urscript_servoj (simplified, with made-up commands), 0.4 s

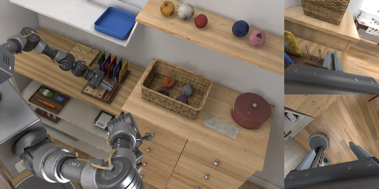R joints -13 127 16 140 -61 22 156, 327 -413 338, 0 0 -100, 0 -100 0, 110. L joints 68 31 -111 80 7 5 -107, 641 71 90, 45 -78 -44, -87 -50 0, 7. Torso joints 854. Base. Camera -32 -734 1415, 47 39 -79, 72 -68 9
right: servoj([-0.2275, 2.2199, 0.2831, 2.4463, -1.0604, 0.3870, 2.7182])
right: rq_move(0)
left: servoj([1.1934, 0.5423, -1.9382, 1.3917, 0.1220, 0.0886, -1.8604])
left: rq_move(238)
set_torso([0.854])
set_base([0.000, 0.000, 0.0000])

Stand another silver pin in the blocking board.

right: servoj([-0.2269, 2.2196, 0.2829, 2.4472, -1.0605, 0.3869, 2.7187])
left: servoj([1.2156, 0.5559, -1.9347, 1.4263, 0.1059, 0.0724, -1.8522])
left: rq_move(255)
set_base([0.000, 0.000, -0.0003])
